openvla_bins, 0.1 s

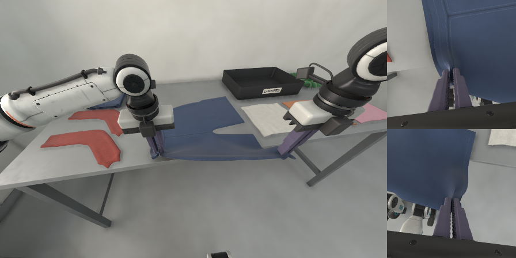R 273 61 385, -2 66 75, 98 -12 13, 5. L -119 68 442, -2 66 75, 99 -12 12, 9. Base. Head -6 43. Camera 444, 0 -73 -68

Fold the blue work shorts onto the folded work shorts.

128 125 128 128 128 128 13 128 128 128 128 128 128 10 128 128 128 128 128
